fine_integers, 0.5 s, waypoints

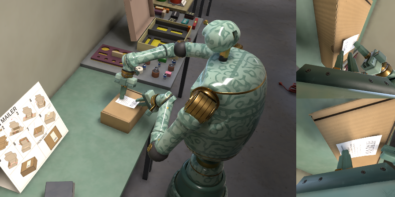R 540 -41 892, 0 34 -94, -100 -2 0, 0. L 433 -36 906, 80 -21 -56, 57 -2 82, 14. Base. Camera -161 1378 2115, 29 -74 -61, -89 -43 11
53975,-4107,89189,-20507,20176,3574,0,43321,-3568,90608,16843,14805,6627,1411,0,0,0

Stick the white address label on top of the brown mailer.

50736,-4071,89515,-20533,20216,3584,0,41988,2707,93365,19500,14264,3868,1411,8,-8,-4
